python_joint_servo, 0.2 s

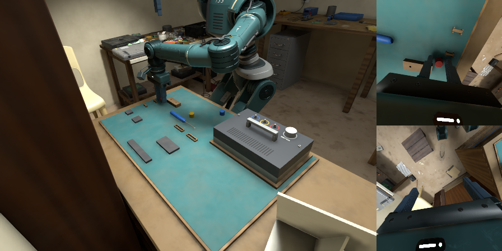R joints 139 52 -109 114 -55 97 -121, 357 -215 307, 0 0 -100, 0 100 0, 110. L joints 76 50 -85 107 -101 86 81, 440 215 32, 1 0 -100, 41 -91 1, 32. Torso joints 358. Base. Camera 501 1058 477, -16 -80 -58, -97 24 -6
right.servo_j([2.428, 0.901, -1.906, 1.982, -0.961, 1.699, -2.111])
right.gripper.move(0.110)
left.servo_j([1.321, 0.878, -1.489, 1.866, -1.757, 1.504, 1.410])
left.gripper.move(0.032)
torso.move(0.358)
base.move(0.000, 0.000, 0.000)

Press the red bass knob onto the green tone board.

left.servo_j([1.315, 0.877, -1.491, 1.864, -1.763, 1.497, 1.410])
